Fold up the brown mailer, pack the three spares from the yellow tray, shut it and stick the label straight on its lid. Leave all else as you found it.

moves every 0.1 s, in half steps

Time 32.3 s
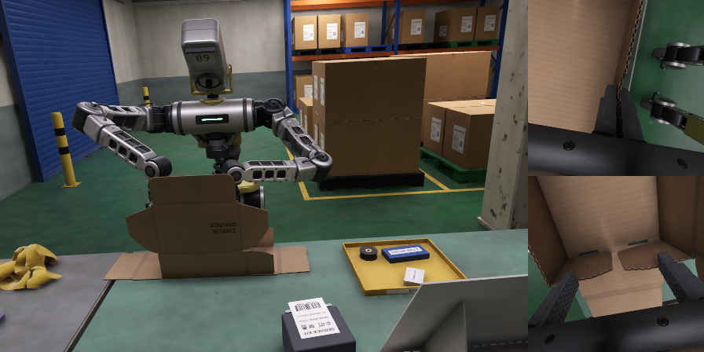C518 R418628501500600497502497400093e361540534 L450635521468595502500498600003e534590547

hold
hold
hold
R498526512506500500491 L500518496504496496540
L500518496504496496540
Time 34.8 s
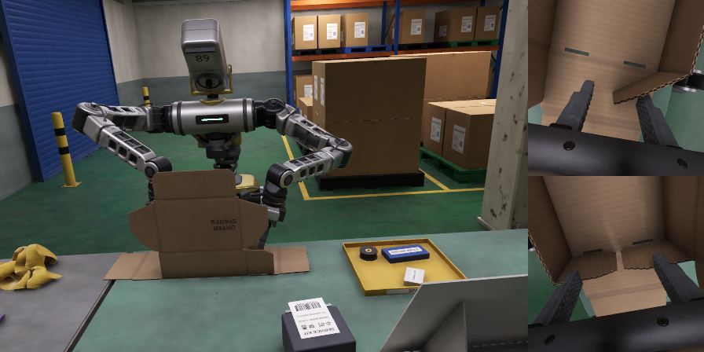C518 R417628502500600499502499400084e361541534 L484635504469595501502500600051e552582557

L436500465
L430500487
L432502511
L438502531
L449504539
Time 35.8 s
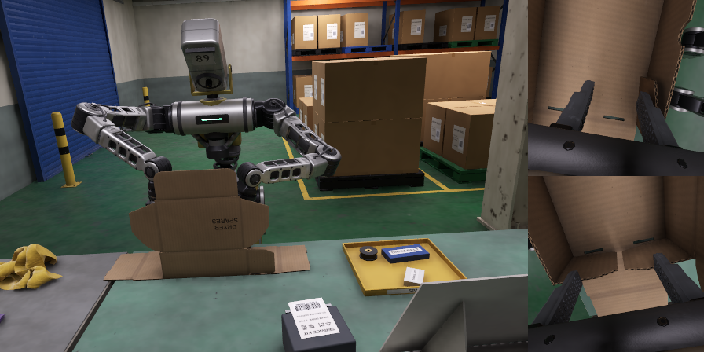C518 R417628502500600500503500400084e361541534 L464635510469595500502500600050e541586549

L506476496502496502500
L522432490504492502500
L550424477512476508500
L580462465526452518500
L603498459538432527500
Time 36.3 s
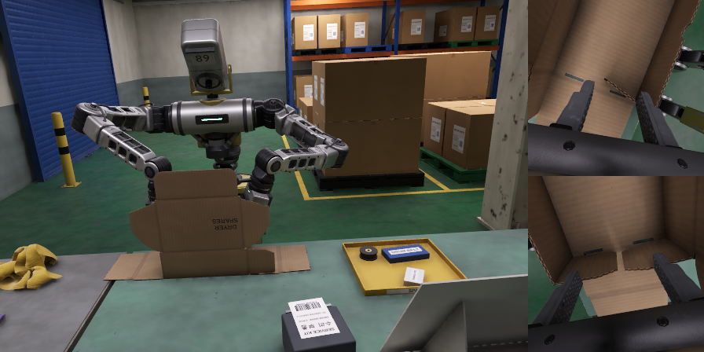C518 R417628502501600499503499400084e361541534 L477623505459591503476486596050e548581552

L609510456540426529500
L605512451540426527500
L599514447540426527500
L577516437540424529500
L545522421540424529500
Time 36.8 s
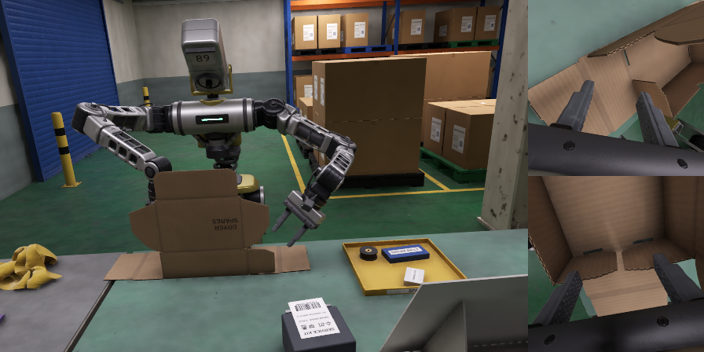C518 R417628502500600499503499400084e361541534 L502626490435576497432443546050e557582562

L509530410540428527500
L483538408536434523500
L463548429526450516500
L448556465512476506500
L454548499500492500500
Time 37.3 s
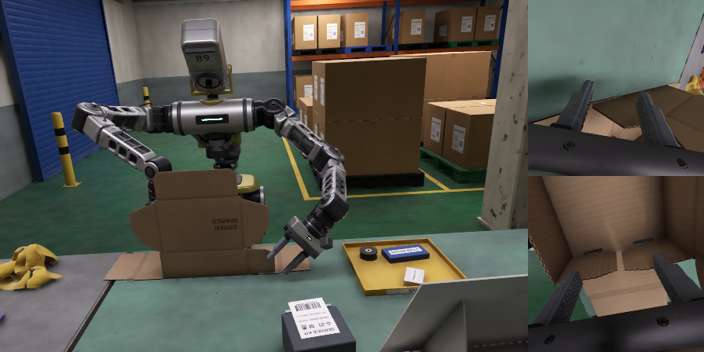C518 R417628502500600499503499400084e361541534 L495638474427567484432426500050e544588553

L478524522494494498500
L500506534488490494500
L505498542480482488500
L495496552476478480500
L481492560478480474500
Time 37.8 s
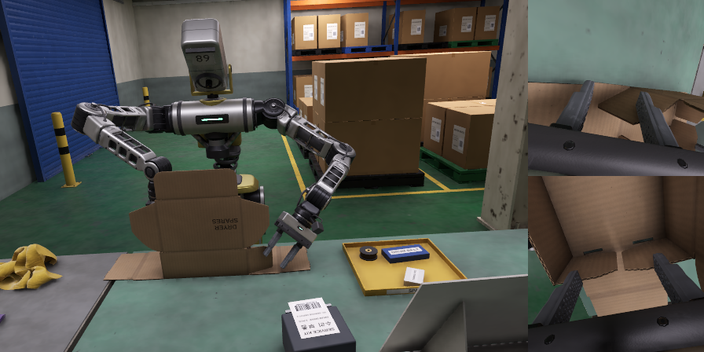C518 R417628502500600499503499400084e361541534 L494638485440571463423436500050e557589568

L459490557482488468500e534462522
L443488545487492462500e504476486
L438488525487494458500
L438490505487494460500
L442490485486494466500
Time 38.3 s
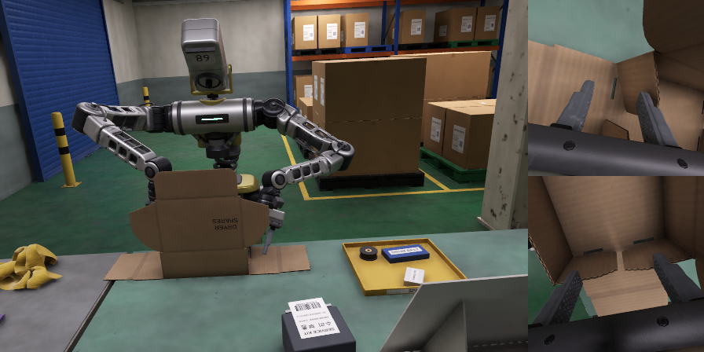C518 R417628502500600499503499400084e361541534 L480635494471581448406467501050e556587565

L444492469486496474500
L453496457488496482500
L467498452488496490500
L481500460488498494500
L490502478
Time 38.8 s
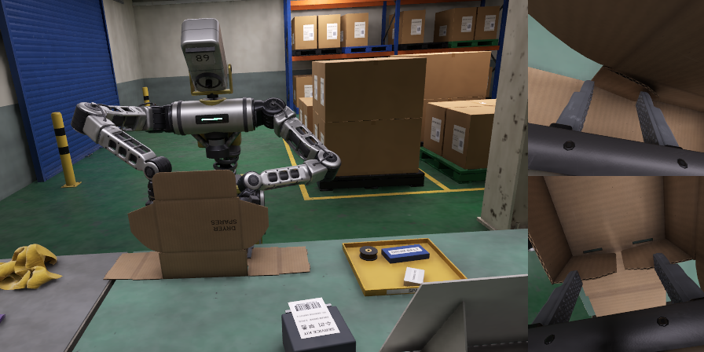C518 R417628502500600499502499400084e361541534 L470634484483577439402479501050e542592554

L498500490
hold
L504490504
L512460528e524480504
L517442554508500496500
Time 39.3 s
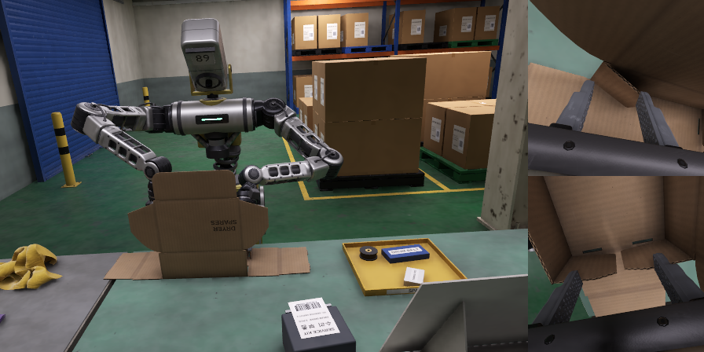C518 R417628502500600499502499400084e361541534 L472628488483577439402480501050e544590554

L521454568524502486500
L521476570538504477500
L519492568546504471500
L515498554542504475500
L510502528526502486500
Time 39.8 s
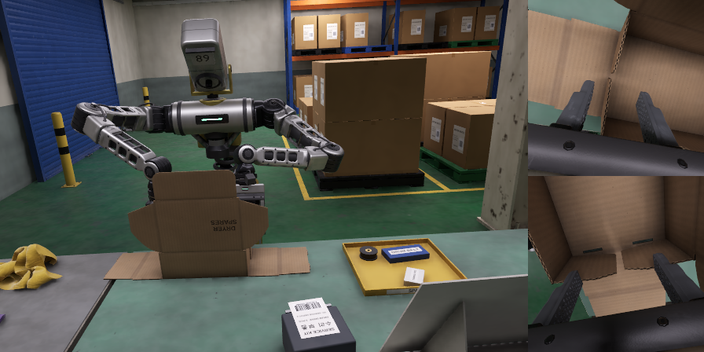C518 R417628502501600499502499400084e361541534 L476623505499594467400499501050e544583549

hold
L500502500
hold
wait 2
L500504496
L500506496
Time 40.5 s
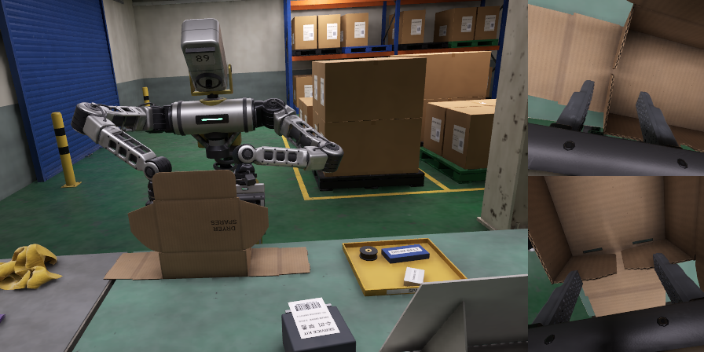C518 R417628502500600499502499400084e361541534 L477623505499595469400499501050e543583549

hold
hold
hold
L498528488
L500554478500502498500
L500564476
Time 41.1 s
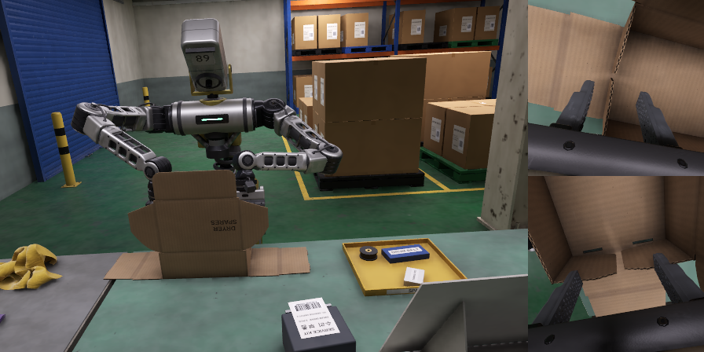C518 R417628502500600499502499400084e361541534 L477629503500595469400500501050e542585549

L500562476
L500562476
L500558478500502502500
L500536486
hold
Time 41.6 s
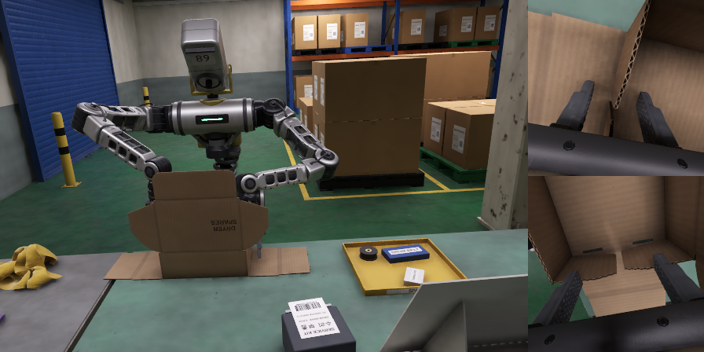C518 R417628502500600499502499400084e361541534 L477644498499595469400500502050e540590551

hold
hold
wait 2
R498524504502500500481 L498502498500500500460
L498502498500500500460
L500502498500500500460
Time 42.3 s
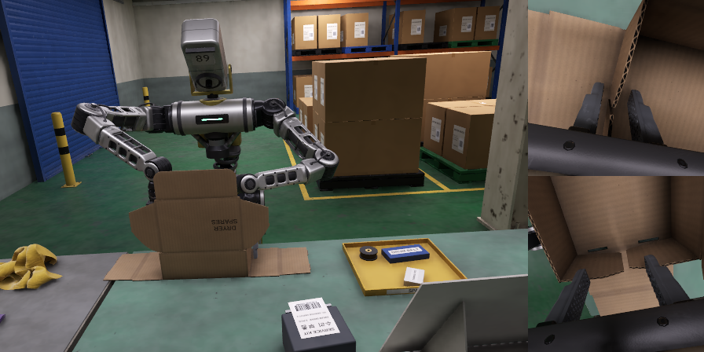C518 R417628503500600501502501400065e361541534 L477644498499595469400500502014e540590551

L500502498500500498486
hold
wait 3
R502508496 L498506498
R510484496e510484498 L498514498
R496466496496502496500 L498518498
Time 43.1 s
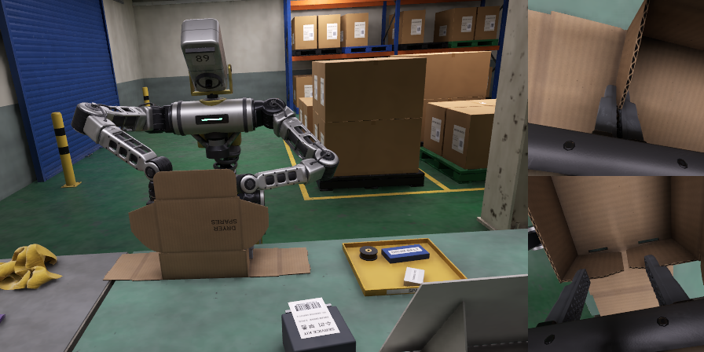C518 R418627503500600501502501400065e362540533 L477644498499595469400500502002e540590551

R458460497494508486500
R422478497494512476500
R404502495494516468500
R398520497494518466500
R396524497492516466500
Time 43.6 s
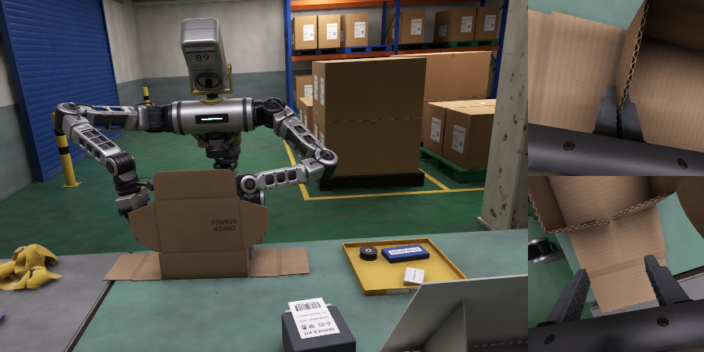C518 R398623503523597494490496401065e336542550 L477644498499595469400500503002e540590551

R396524497492516466500
R396522495494518466500
R396522495494518466500
R396522495492518466500
R418518497492514476500
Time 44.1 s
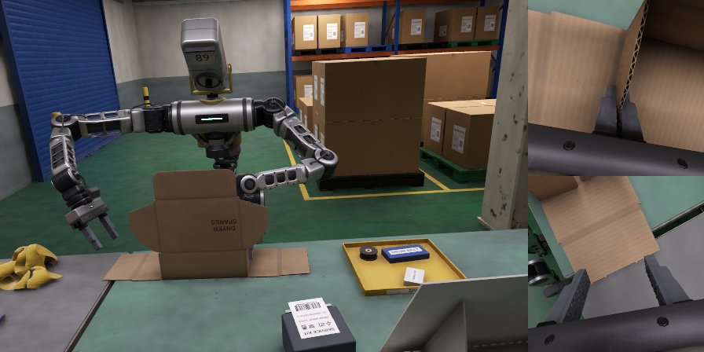C518 R370629502551584482472496404065e320554574 L477644498499595469400500503002e540590551

R460508495496506490500
hold
hold
R502502500500500500500
hold
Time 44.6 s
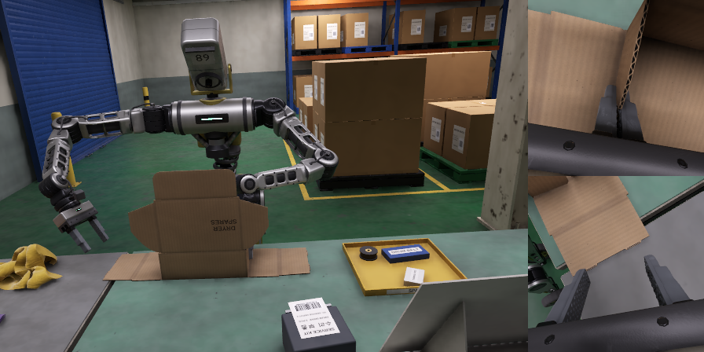C518 R365630502554581478469495405065e320555577 L477644498499595469400500502002e540590551

R500502498
R500512496 L502518500502500502500
R500528496500500498500 L502518500502500506500
R502540496 L502518500502500510500
R502542494500502498500e508510478 L502518500502500512500
